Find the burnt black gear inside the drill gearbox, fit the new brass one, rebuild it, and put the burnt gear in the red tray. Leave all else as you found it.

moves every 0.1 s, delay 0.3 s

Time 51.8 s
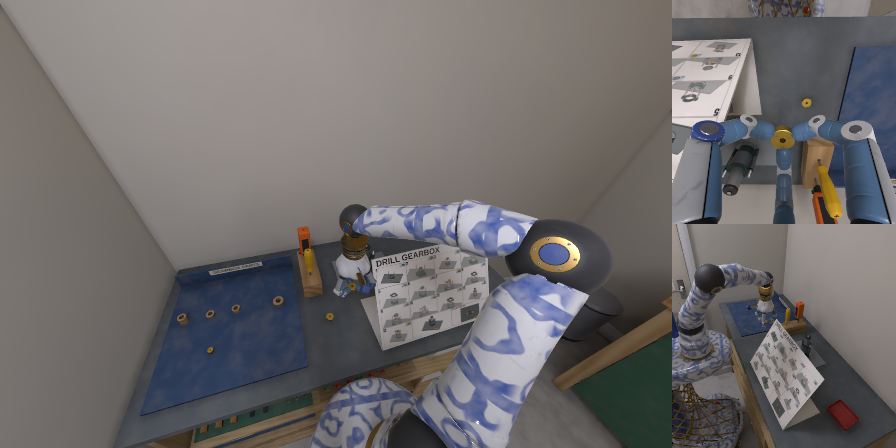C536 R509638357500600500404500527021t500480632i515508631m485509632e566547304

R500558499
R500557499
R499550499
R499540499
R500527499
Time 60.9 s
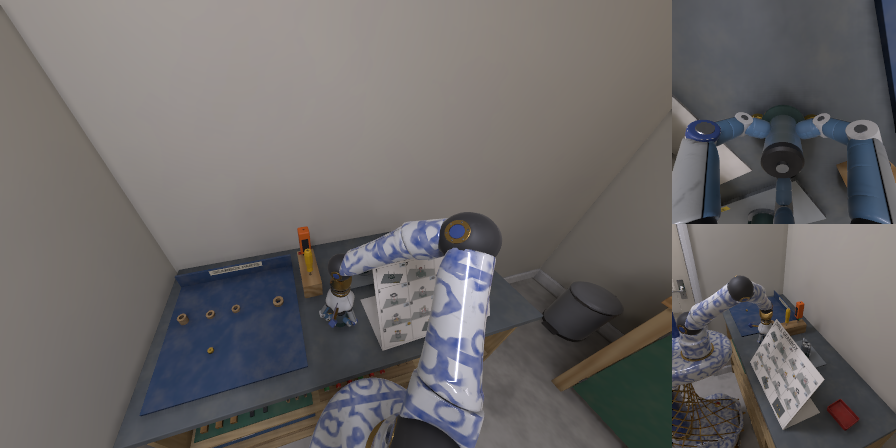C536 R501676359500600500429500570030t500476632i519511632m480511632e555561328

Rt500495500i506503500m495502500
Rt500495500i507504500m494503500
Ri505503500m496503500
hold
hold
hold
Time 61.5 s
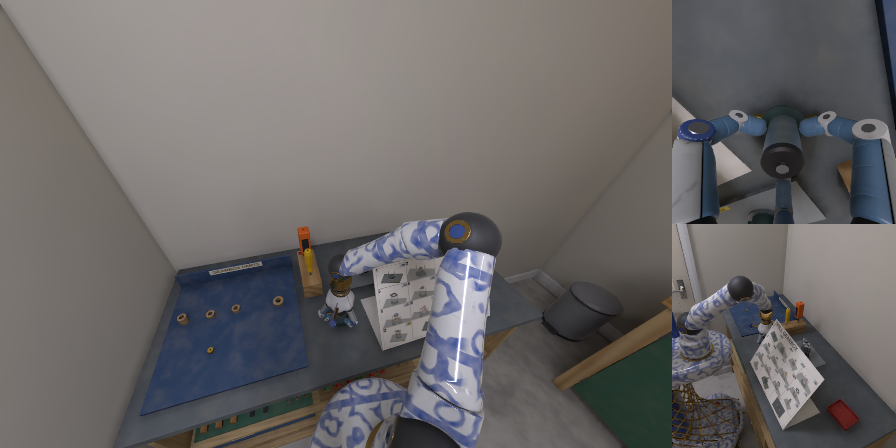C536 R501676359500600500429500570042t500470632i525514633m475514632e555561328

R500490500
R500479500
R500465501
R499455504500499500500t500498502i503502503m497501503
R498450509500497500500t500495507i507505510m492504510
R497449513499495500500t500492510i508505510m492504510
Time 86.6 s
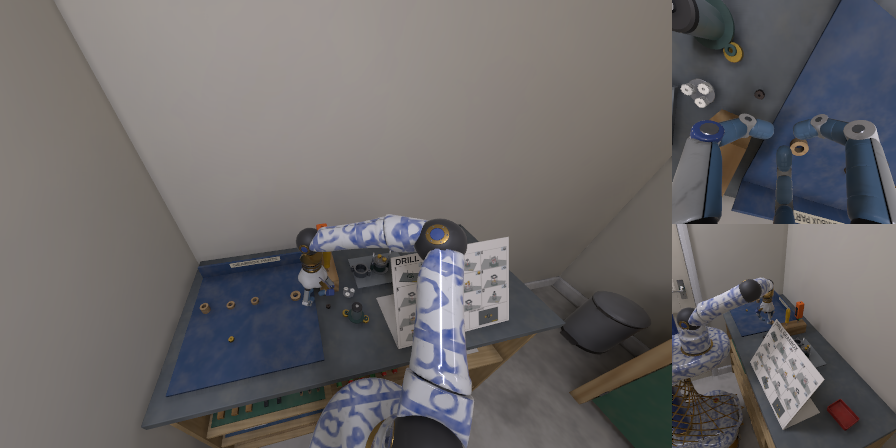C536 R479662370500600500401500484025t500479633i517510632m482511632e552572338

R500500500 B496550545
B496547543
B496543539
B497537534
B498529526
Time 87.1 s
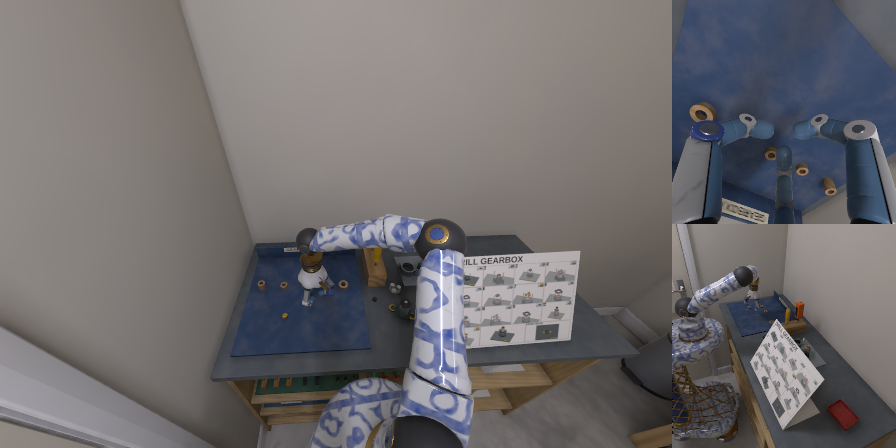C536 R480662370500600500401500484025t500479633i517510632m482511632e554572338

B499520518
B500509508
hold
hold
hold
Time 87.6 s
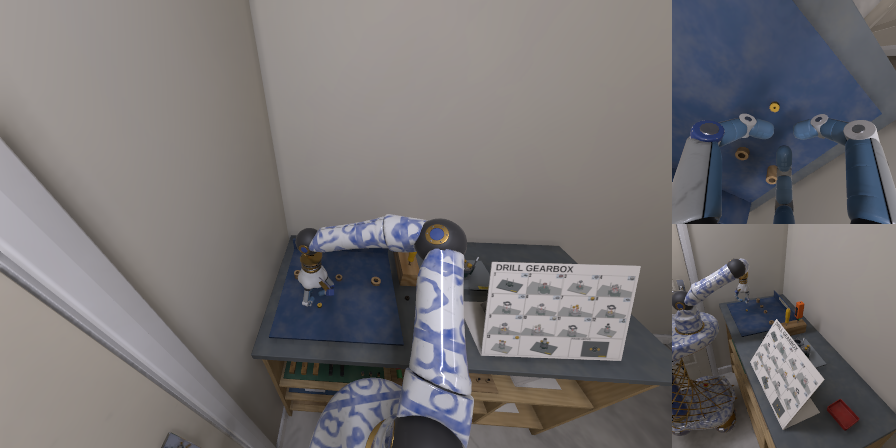C536 R480662370500600500401500484025t500479633i517510632m482511632e551572338

hold
hold
R503507501500502500500
R506515501500504500500
R509523501500505500500
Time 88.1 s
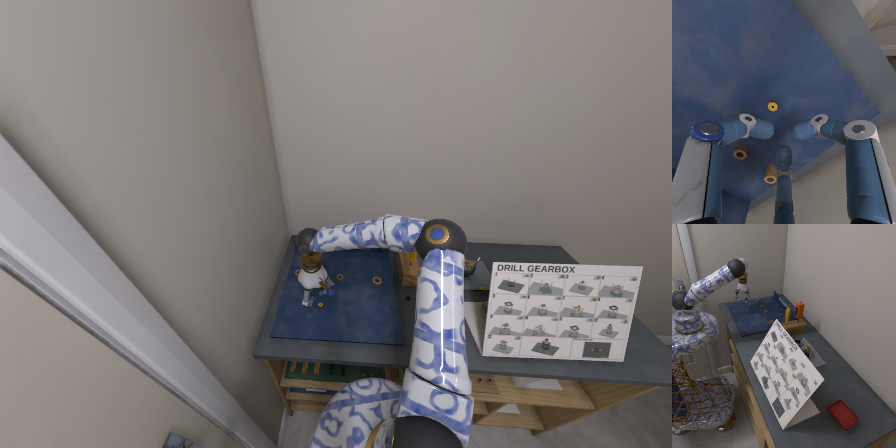C536 R480662369500600500401500484025t500479633i517510632m482511632e550572338

R511526502500506500500
R509523502500506500500
R507517501500504500500
R504509500500502500500
hold
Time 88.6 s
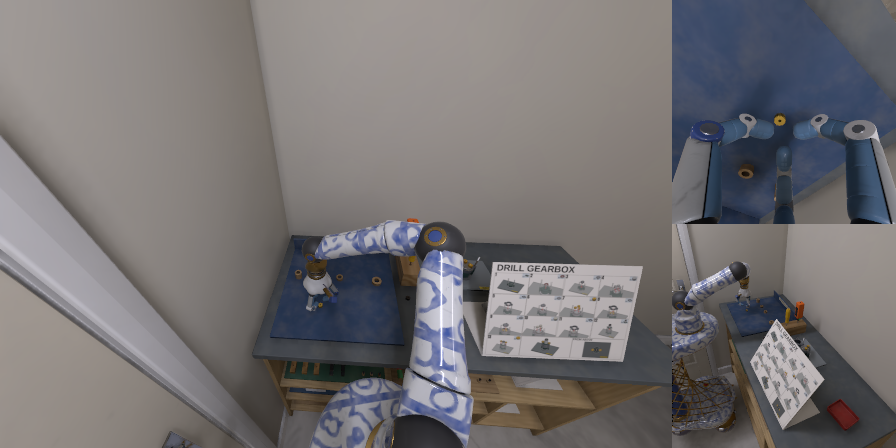C536 R483672370500600500400500492025t500479633i517510632m482511632e551575339

hold
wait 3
R499500500
hold
hold
hold
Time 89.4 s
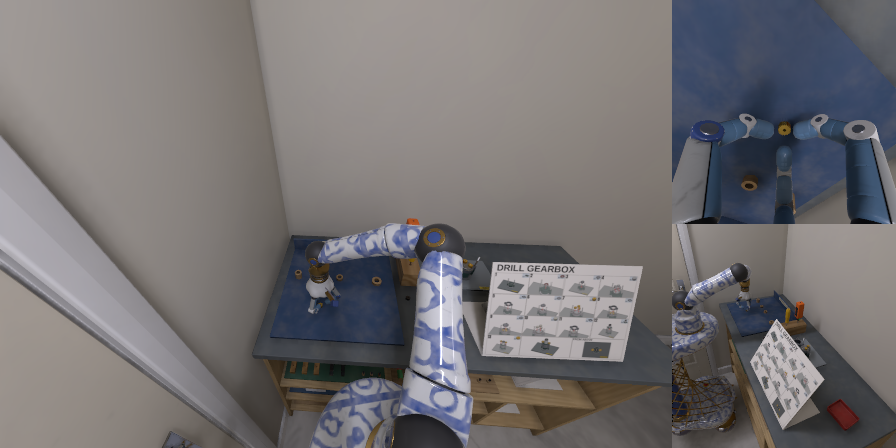C536 R485675370500600500400500495025t500479633i517510632m482511632e551577340

R499500501
R498502502
R498504502
R498505502
R498505502
R498505502
R499505501
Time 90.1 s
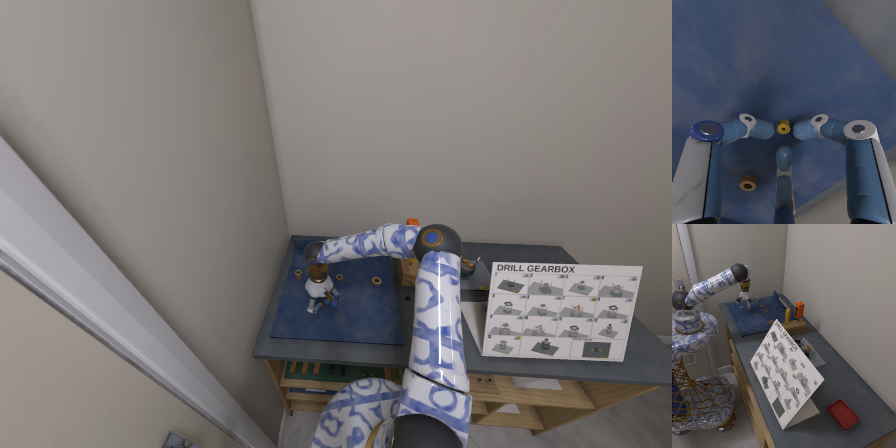C536 R484676371500600500400500495025t500479633i517510632m482511632e551578341

R500505500
R500505500
R500505500
R500505500
R500505500
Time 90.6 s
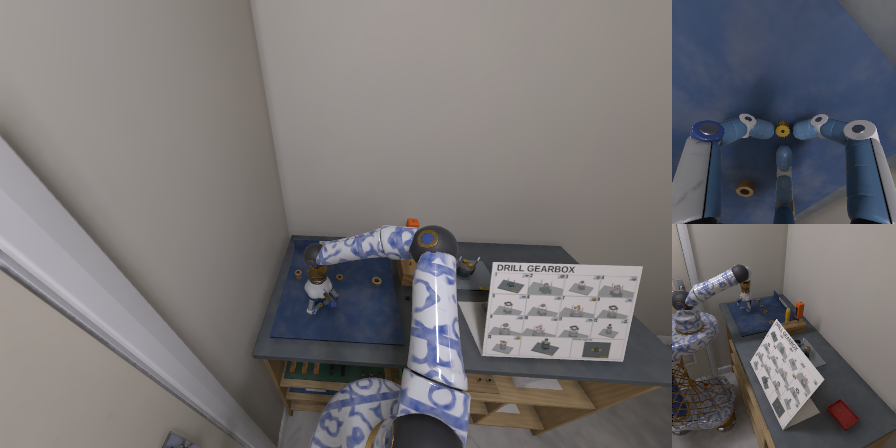C536 R483679372500600500400500495025t500479633i517510632m482511632e550580342

R500505500
R500505500
R500504500
R500503500
R499499500
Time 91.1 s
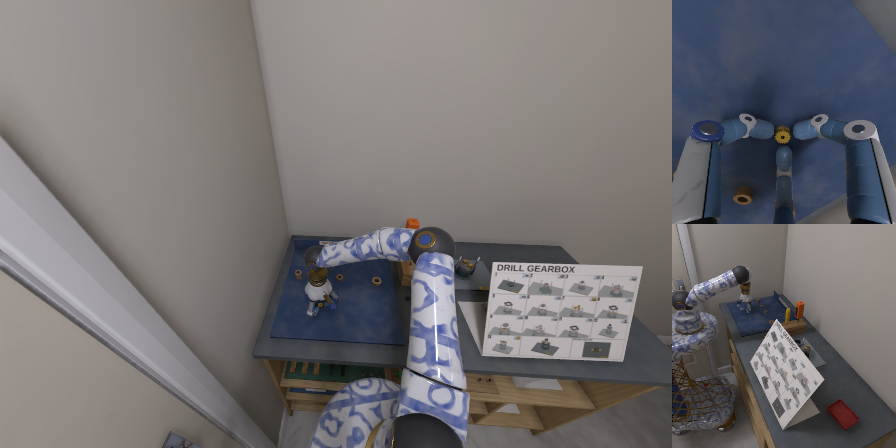C536 R483682372500600500400500495025t500479633i517510632m482511632e549581343

Ri500501501m500500501
hold
hold
hold
hold
hold
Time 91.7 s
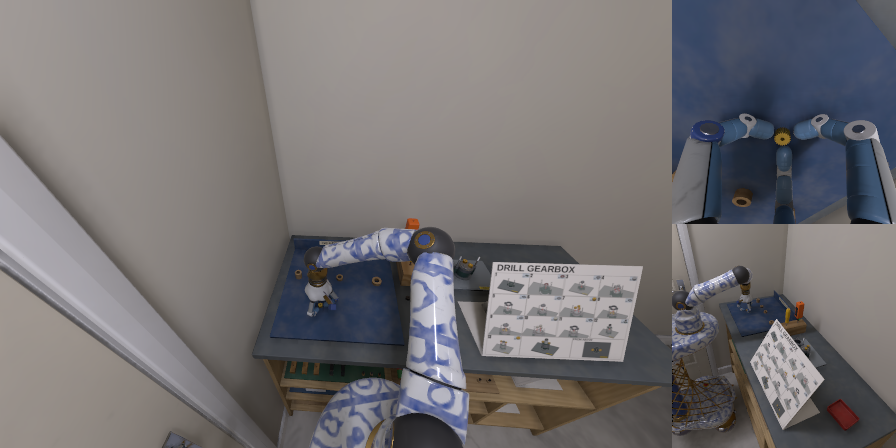C536 R483682372500600500400500495025t500479633i518511633m482511633e549581343

Rt500503500i497498500m503498500
R500499500t500505500i496497500m505497500
Rt500505500i495497500
Rt500505500i495497500m505497500
Rt500504500i495497500m504497500
Rt500504500
Rt500501498i497498497m503498497
Rt500502497i495497495m505497495
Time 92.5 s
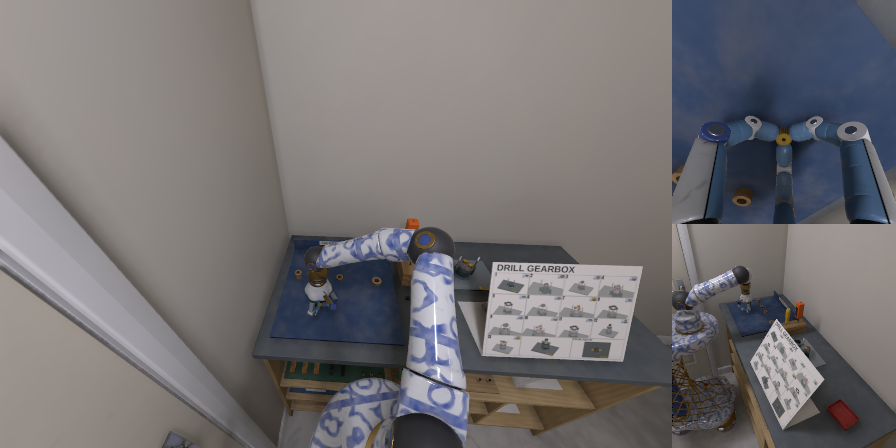C536 R483682372500600500400500495013t500485633i512507633m488507633e549581343

hold
Ri496498497m504498497
hold
hold
R500492499500502500500
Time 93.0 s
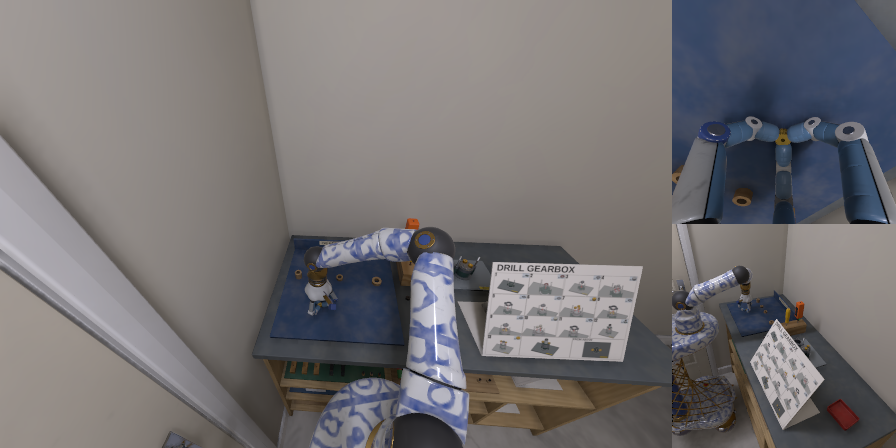C536 R483682372500600500400500495011t500485632i511506632m489506632e549581343

R500483499500503500500
R500474500500504500500
R501469500499505500500
R501472500499505500500
R500480500500504500500
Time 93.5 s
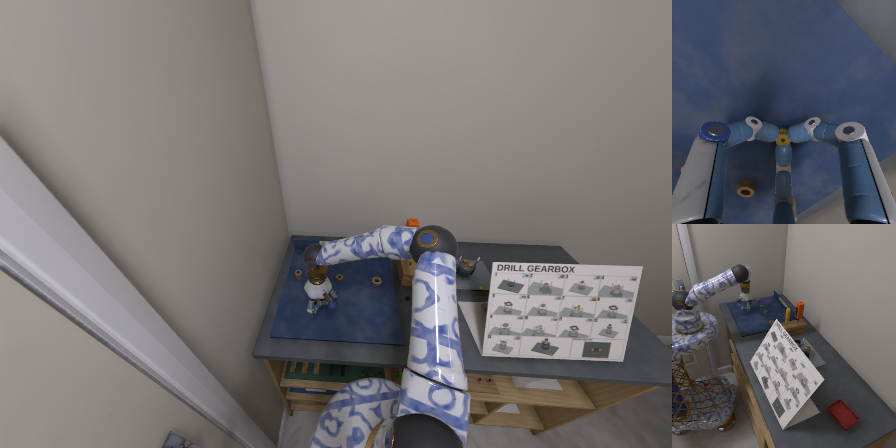C536 R483678372500600500400500498011t500485632i511506632m488506632e549579342

R500490500
hold
hold
hold
hold
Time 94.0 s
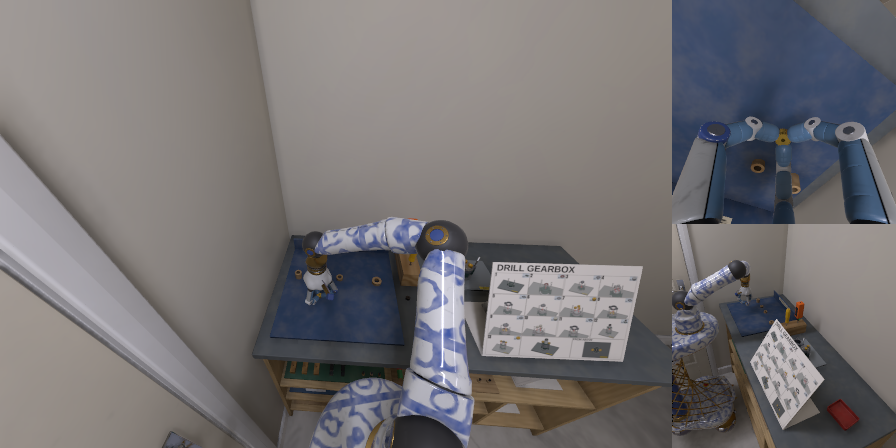C536 R483667372500600500400500504011t500485632i511506632m488506632e551573338

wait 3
Ri497497498m504499498
hold
hold
B500497499
B500490494
B499479488
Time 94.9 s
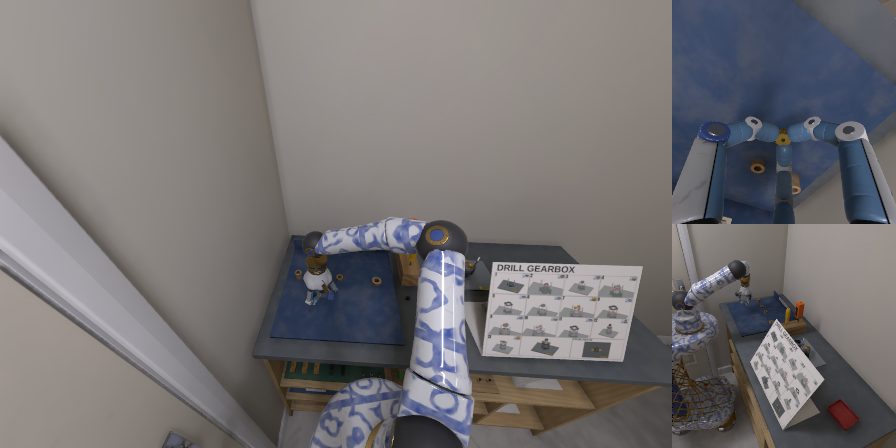C536 R483667372500600500400500504011t500485632i512506632m489507632e551573338

B499468482
B499459478
B498452474
B497447471
B497445469
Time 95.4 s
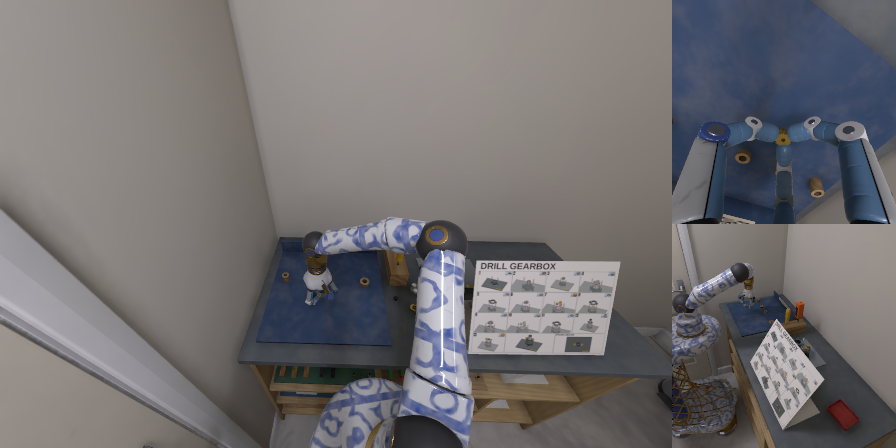C536 R483667372500600500400500504011t500485632i512506632m489507632e548573338

R501500500 B498445469
Rt500503498m503498498 B498448471
B498454475
B499462479
B499472485
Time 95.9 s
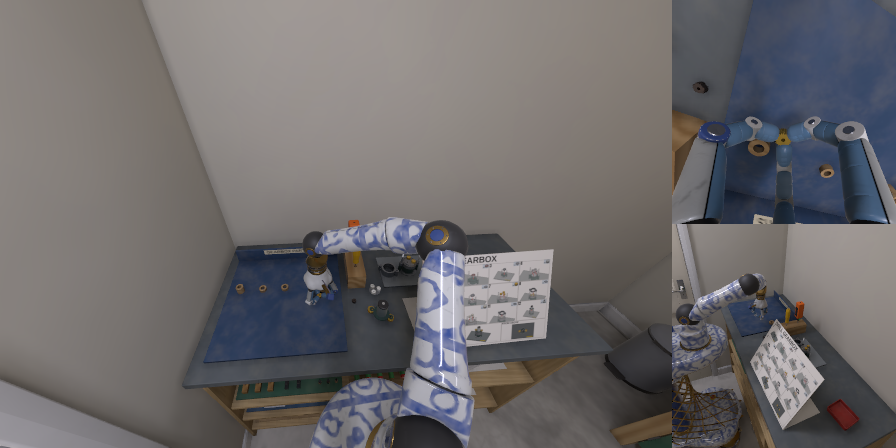C536 R483667372500600500400500504011t500485632i512506632m489507632e547573338

B500483491
hold
hold
hold
hold
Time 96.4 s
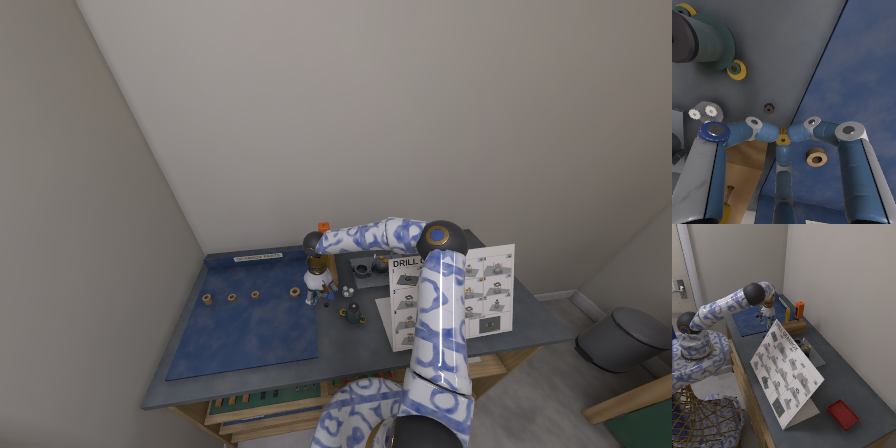C536 R483667372500600500400500504011t500485632i512506632m489506632e550573338

hold
hold
R500490500
R500477500
R500463500
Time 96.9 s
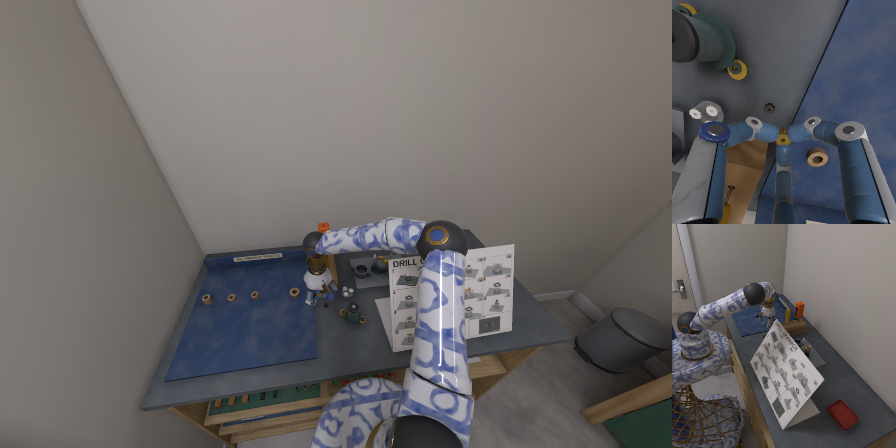C536 R483667372500600500400500504011t500485632i512506632m489506632e551573338

R500453500
R500447500i496499497m503497498
R501446500
R507448504500501500500
R515452510499503499500
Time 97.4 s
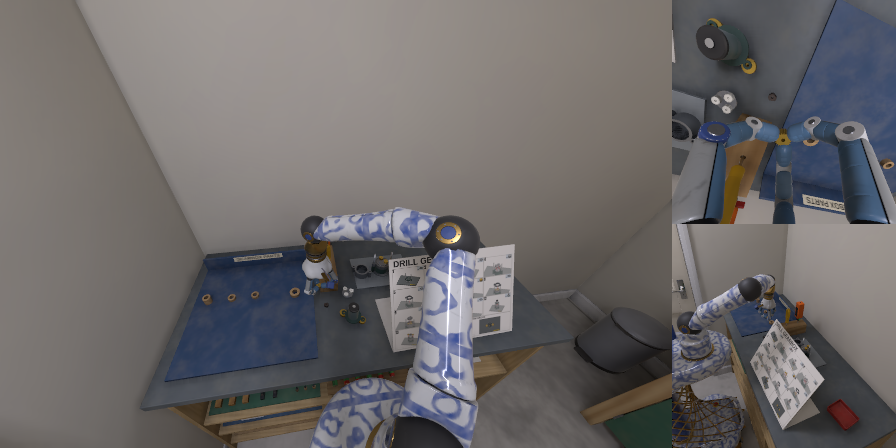C536 R483650372499600500400499504011t500486632i512506632m489506632e552567334

R528467519499505499500
R539483527499507500500
R546494531500508500500
R547498532500508500500
R546500531500508499500
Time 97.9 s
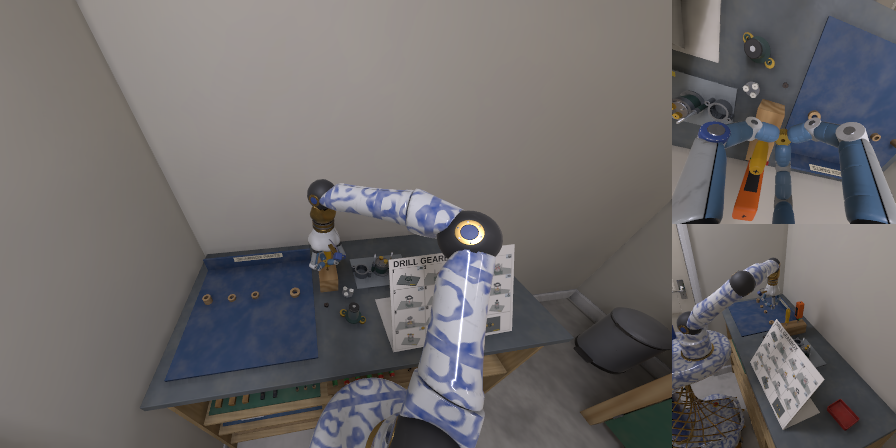C536 R492628377500600500400500509011t500486632i511507632m488506632e554560327

R546500531500508499500i497497498m504499498
R546500531501508499500
R546500532501508499500
R546500531501508500500
R545502531500508500500
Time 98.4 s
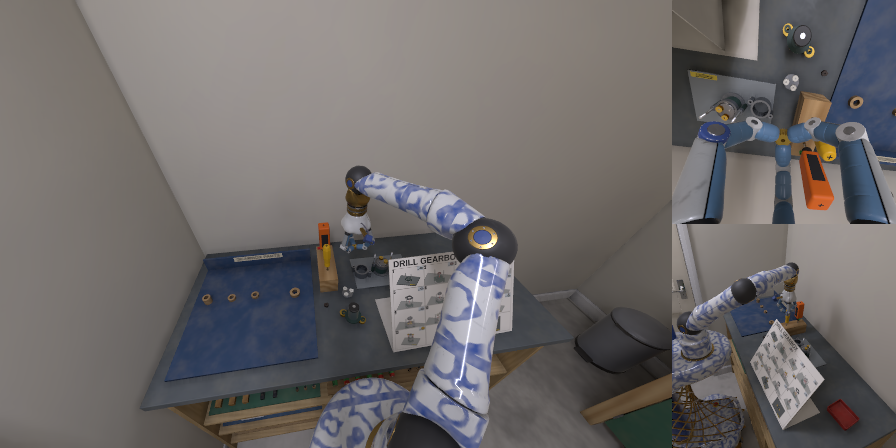C536 R516627393499600499403500524011t500486632i511506632m488506632e562564327

R542512528500507499500
R535525524501506499500
R522540516501504499500
R509549507
R501553502
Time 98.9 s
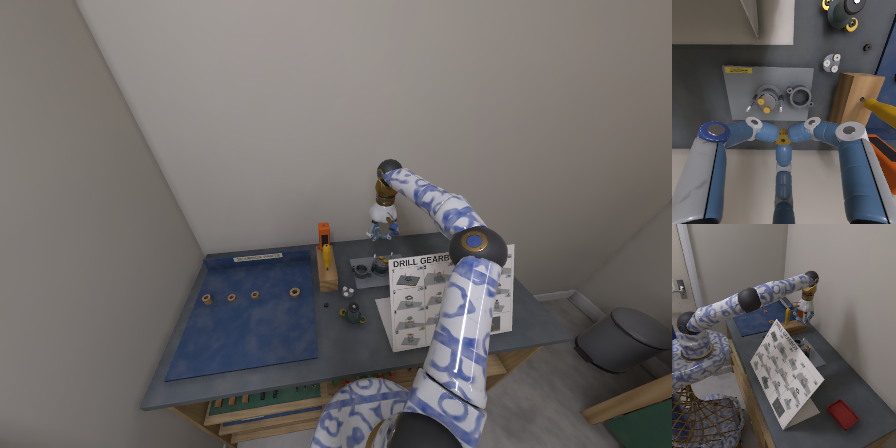C536 R539630409499600499407500536011t500486632i511506632m488506632e565572332

R500549500
R500539500
R499526500
R499513499
hold
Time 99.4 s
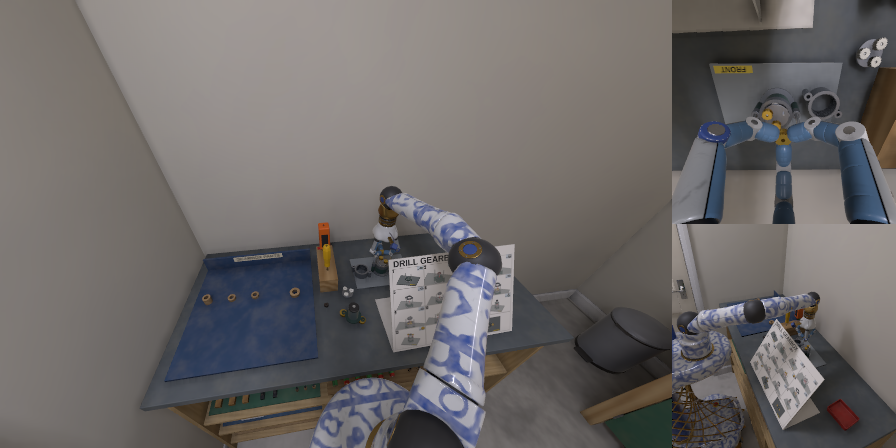C536 R543655412500600499408500539011t500486632i511506632m488506632e569583335

hold
hold
hold
R500502501
R499504502
R499505502501500500500
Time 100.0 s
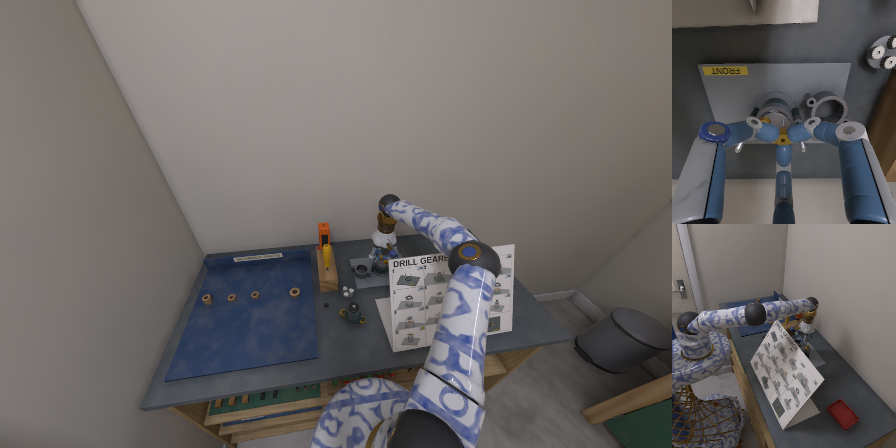C536 R543660411500600500408500539011t500486632i511506632m488506632e571585336

R499504502
R500505501
R500505500
R500505500
R500505499
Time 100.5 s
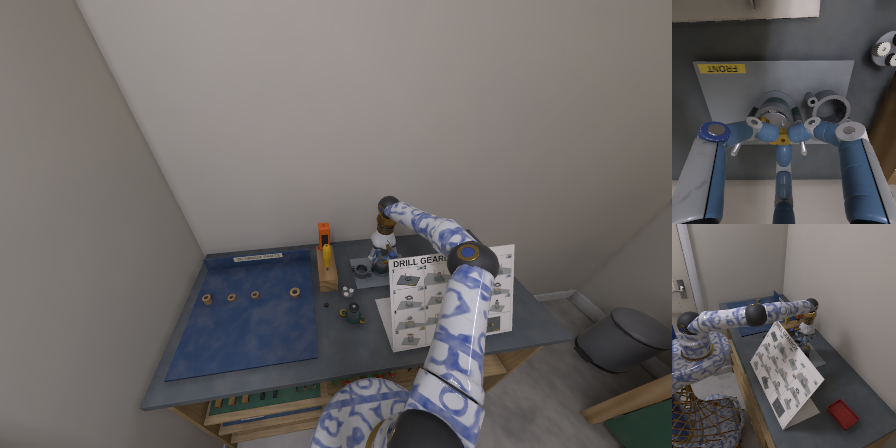C536 R543662412500600501408500539011t500486632i511506632m488506632e570586337

R500506500
R500506500
R500505500
R500505500
R500505500
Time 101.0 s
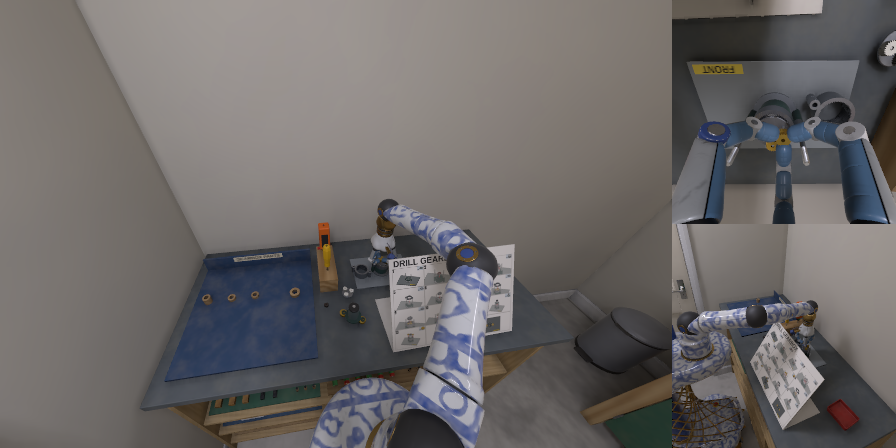C536 R543665412500600501408500539011t500486632i511506632m488506632e571588337

R500504500
hold
R500501500
hold
hold
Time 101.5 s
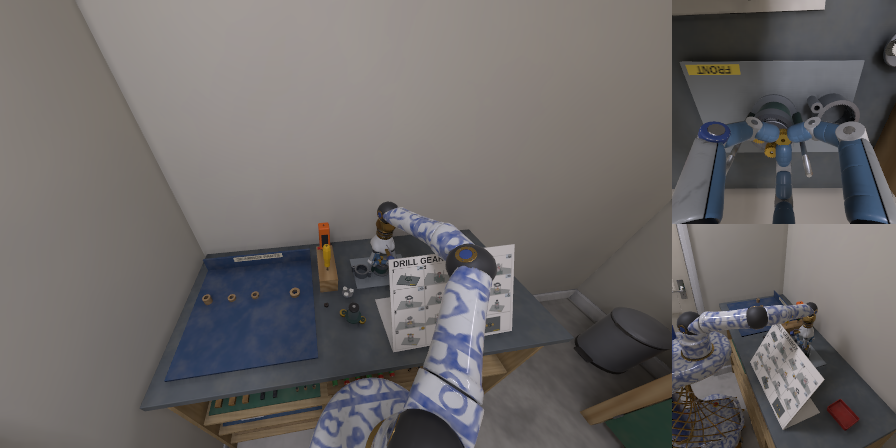C536 R543668412500600501408500539011t500486632i511506632m488506632e571589337

Rt500502499i498498499m503498498
Rt500501500i499499500m501499500
Rt500499500i501500500m499500500
Rt500498500i501501499m499501500
Rt500498500i502501499m498501500
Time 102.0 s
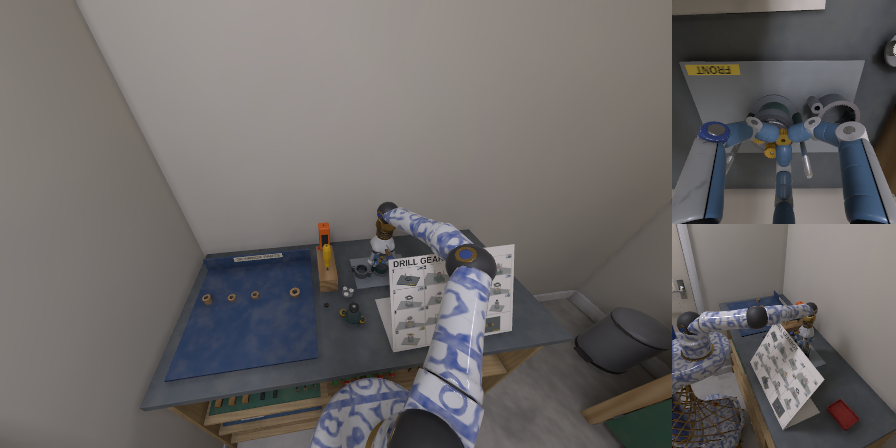C536 R543668412500600501408500539011t500486632i512506632m488507632e571589337

Rt500497500m498501500
Rt500497500i502501500m497502500
Rm498501500
R500498499i501501500
R500490499
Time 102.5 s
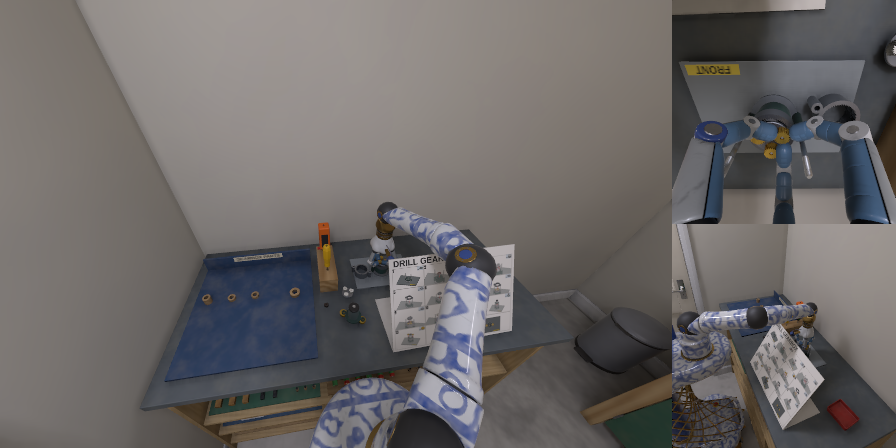C536 R543668412500600501408500539016t500483632i514507632m486508633e571589337

R499479499i501501500m499501500
R497466498500502500500
R492460493499504500500t500498501i503502501m497502500
R479475483500509500500t500492501i508505501m492504500
R467496474500515500500t500487501i512507501m489506500
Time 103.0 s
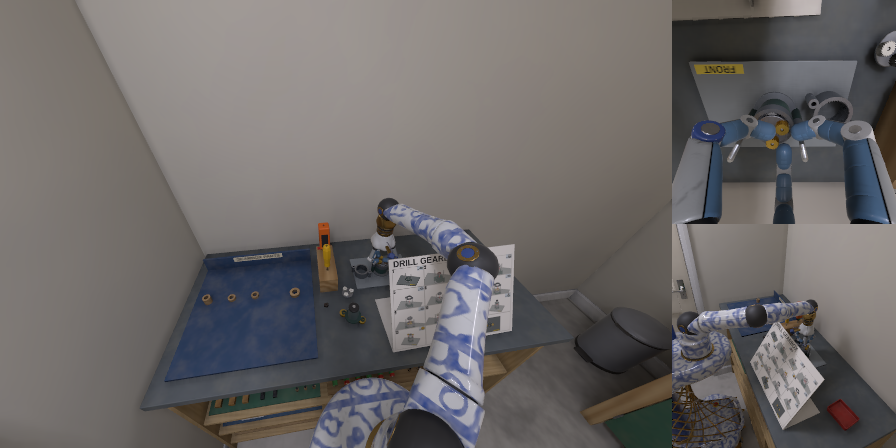C536 R542662412500600501408500539020t500481632i515508632m485509633e571587337

R461512470500518500500
R460519469499518501500
R461523469499517501500e490489499
R462523469499517501500m499501500
R464525471499516501500
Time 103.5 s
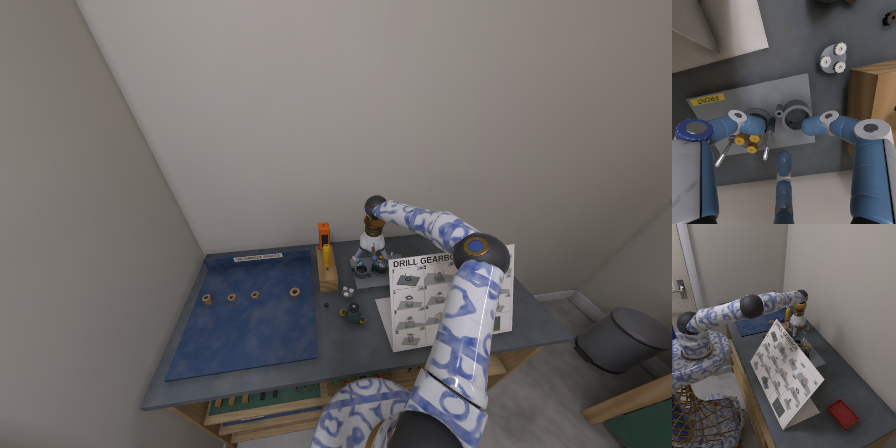C536 R528657401501600501419500558045t500469633i526515633m474515633e569577333

R469526475500514501500
R480525484500509500500
R490520492500504500500
R498512498
R500504500
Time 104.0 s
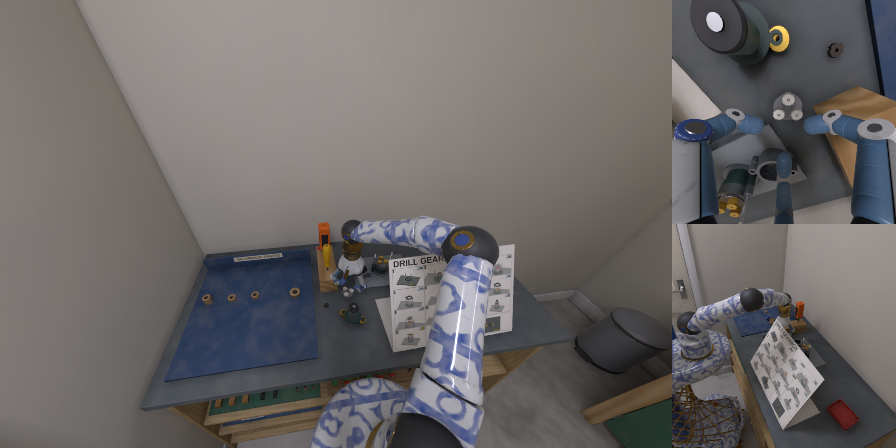C536 R510670387500600501438500579048t500468633i528516633m473516633e563573334

R500500500500500501500
hold
R500500500
R500506500
R500512501
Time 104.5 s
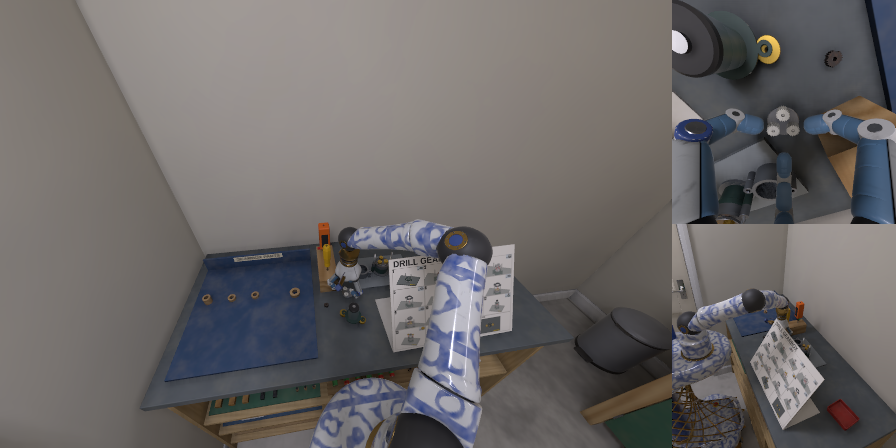C536 R509674386500600501440500580048t500468633i528516633m473516633e562575335

R500514501499499500500
R500513500
R500511499500500500500
R500508499
R500504500
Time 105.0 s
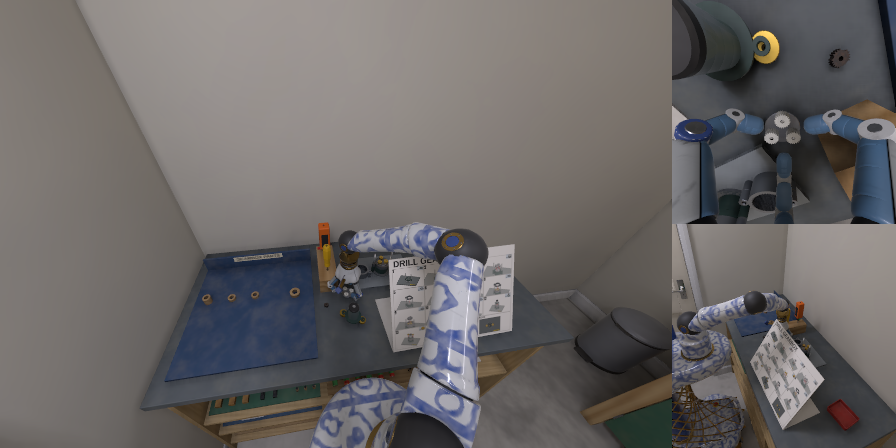C536 R509679386500600500439500579048t500468633i528516633m473516633e561578337

hold
R500500500
Rt500503500i498499500m502498500
Rt500505500i496498500m504497500
hold
Ri495497500m504498500
Rt500505500i495497500m504498500
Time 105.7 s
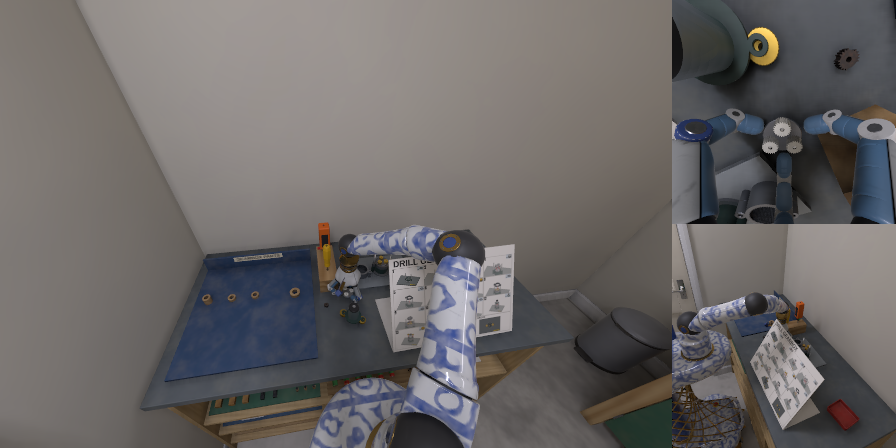C536 R509682386500600500439500580047t500468633i528516633m473516633e561579338

Rt500504499i497498498m503499499
Rt500505498i496498497m504498497
Rm505497497
R500499500t500503498i497499498m503497498
R500490500
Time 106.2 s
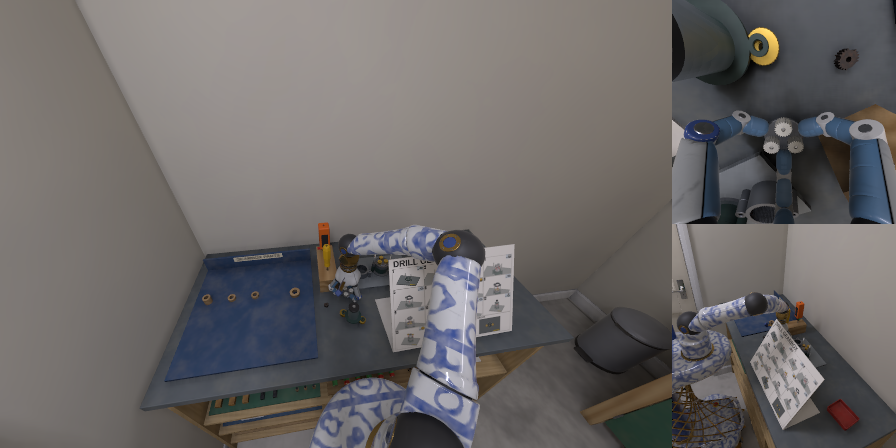C536 R509682386500600500439500580036t500473633i522513633m477513633e561579338

R501479501
R505465503500502500500
R511457508500505500500
R522461517500509500500
R532470525499513500500t500503498i497498498m505497497
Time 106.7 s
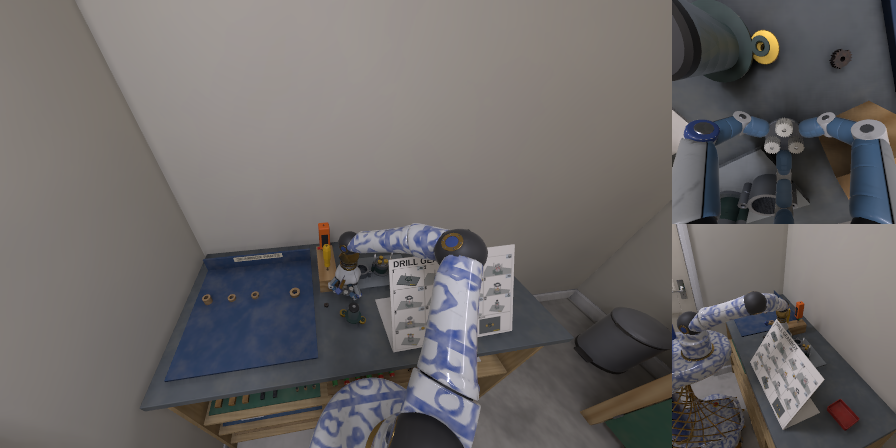C536 R509678386500600500439500579036t500474633i522513632m477513633e562577337

R539478530499516500500t500504498i496497498
R541483532500517500500m506497497
R542484533500518500500
R542485532500517499500
R541488531500517499500
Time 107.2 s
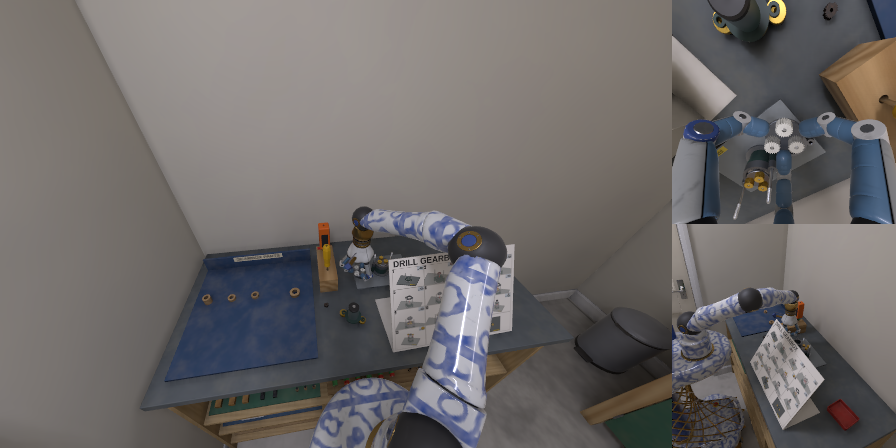C536 R521660396499600500455500589036t500474632i523513632m477513632e565572332

R537493528501515499500
R525504520501511499500
R512513510
R503511503501502499500
hold
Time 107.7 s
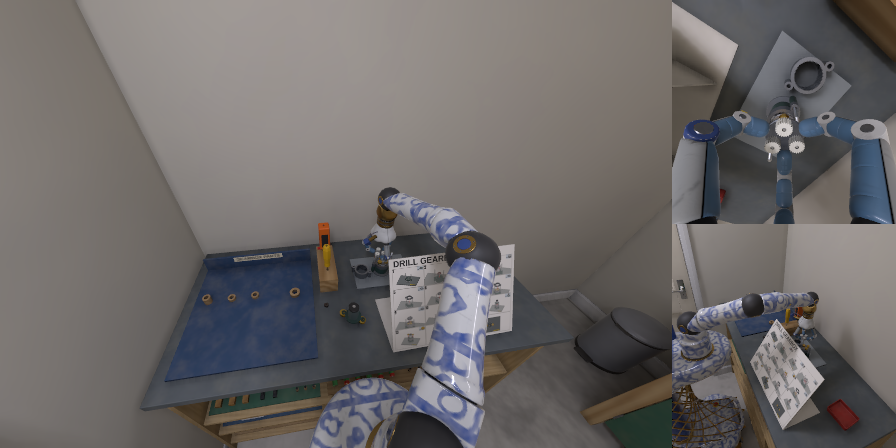C536 R543653412499600499483500599036t500474632i523513633m477514632e566579335

R500500500t500503499i496499499m503498498
R500500500
hold
R500502500m504497498
R500504500
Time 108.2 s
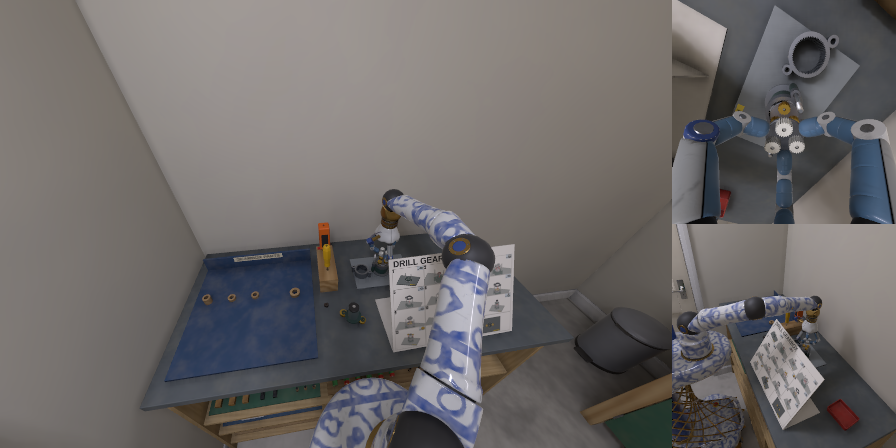C536 R546657415500600500489500599036t500474633i523513633m477514632e566581337

R500505500
R500505500
R500505500
R500505500
R500505500
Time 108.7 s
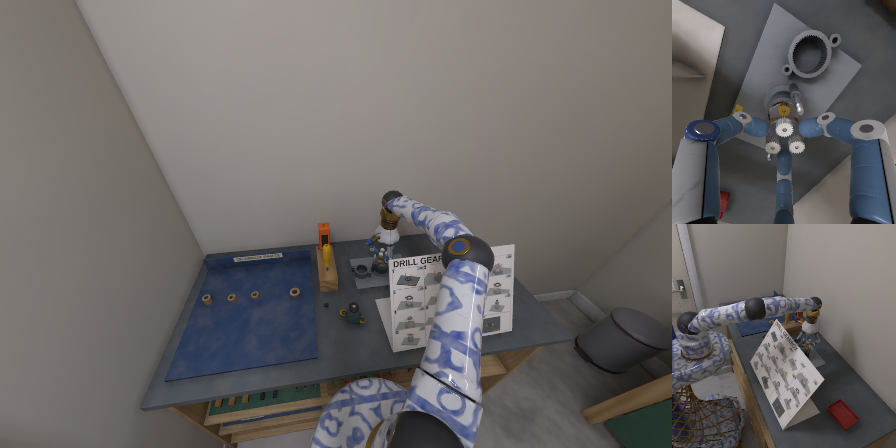C536 R546659415500600500488500599036t500474633i523514633m477514632e566582337

R500505500
R500505500
R500505500
R500505500
R500505500
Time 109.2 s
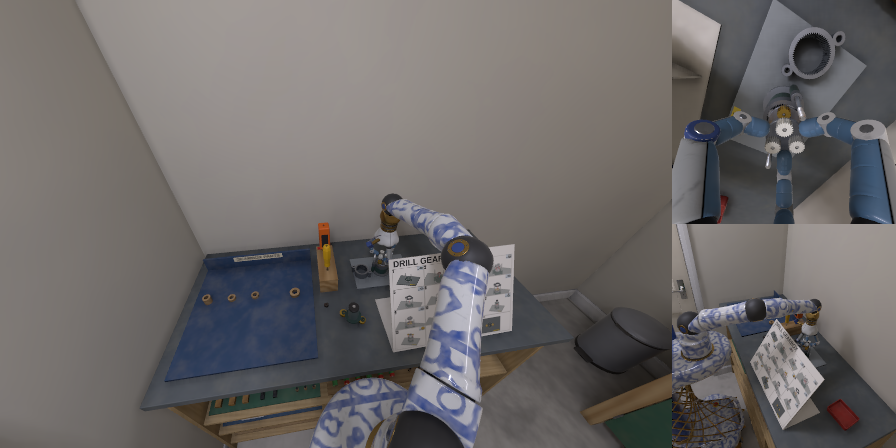C536 R546662415500600500488500599036t500474633i523514633m477514632e567583337

R500505500
R500505500
R500504500
R500504500
hold
